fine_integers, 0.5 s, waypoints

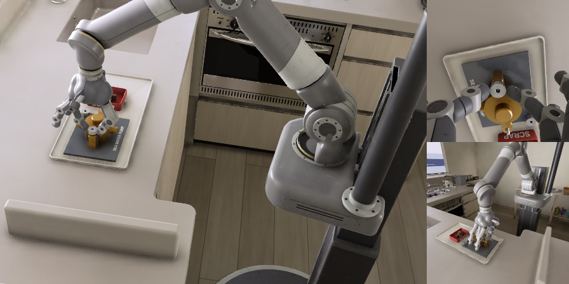R 675 39 90, 0 0 -100, 100 -6 0, 26, tips 0 -25 175, 30 96 175, 0 24 177, -30 96 175. Camera 109 1155 1150, 15 -74 -66, -95 -29 11
67531,3944,8965,-22873,-21505,6,2582,0,-2538,17503,3034,9580,17513,0,2374,17687,-3034,9634,17495

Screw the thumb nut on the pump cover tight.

67576,3919,10055,-8601,-30220,10,3004,0,-2740,17601,3034,11933,16179,0,2577,17786,-3034,11822,16166
